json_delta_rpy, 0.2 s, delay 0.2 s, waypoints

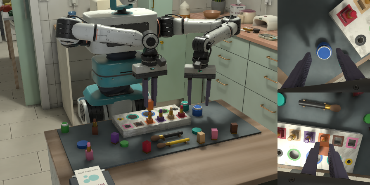R 443 -24 121, 0 0 -100, -1 -100 0, 21. L 408 223 68, 0 0 -100, -51 -86 0, 63. Base. Camera 1631 -549 698, -86 35 -38, 38 93 -1

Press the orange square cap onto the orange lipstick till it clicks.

{"right": {"position": {"x": 0.0, "y": -0.5, "z": -11.7}, "rotation": {"roll": -0.1, "pitch": 0.0, "yaw": -0.8}, "grip": 0.07}, "left": {"position": {"x": -0.3, "y": -1.2, "z": -7.3}, "rotation": {"roll": 0.0, "pitch": -0.1, "yaw": -0.3}}, "base": {"forward": 0.1, "left": 0.0, "turn_left": 0.0}}
